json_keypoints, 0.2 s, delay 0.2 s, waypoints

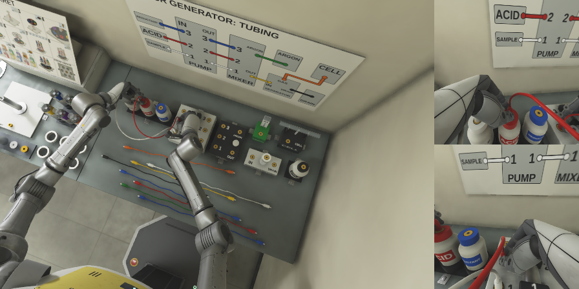R 675 123 81, 9 57 -82, 99 -13 2, 0, tips 17 40 134, 17 61 136, 7 48 68, -11 47 60. L 683 291 151, 13 -57 -81, -98 -18 -3, 0, tips 17 -41 135, 17 -62 136, 7 -49 68, -11 -47 60. Base. Camera 372 -164 1231, 22 8 -97, 35 -94 0
{"right": {"points": [664.6, 55.2, 179.5, 665.5, 124.5, 81.1, 685.3, 121.9, 81.5], "thumb": [16.9, 40.4, 133.5], "index": [17.4, 61.5, 136.0], "middle": [7.1, 48.5, 67.6], "ring": [-10.9, 46.5, 60.1]}, "left": {"points": [667.6, 358.8, 249.0, 673.3, 289.0, 151.1, 692.9, 292.6, 151.7], "thumb": [16.8, -40.6, 134.8], "index": [17.3, -61.8, 136.0], "middle": [6.9, -48.6, 67.7], "ring": [-10.8, -46.9, 60.2]}, "base": [0.0, 0.0, 0.000]}

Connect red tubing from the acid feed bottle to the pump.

{"right": {"points": [665.0, 54.9, 170.0, 666.1, 124.3, 71.6, 685.9, 121.7, 72.0], "thumb": [20.9, 72.5, 118.5], "index": [24.4, 25.5, 117.0], "middle": [7.1, 48.0, 68.0], "ring": [-10.9, 46.6, 60.1]}, "left": {"points": [669.8, 357.4, 240.5, 673.6, 288.2, 142.0, 693.3, 291.9, 142.3], "thumb": [21.8, -77.1, 116.9], "index": [24.6, -25.8, 117.0], "middle": [6.8, -47.7, 69.1], "ring": [-10.8, -46.4, 60.1]}, "base": [0.1, 0.5, 0.000]}
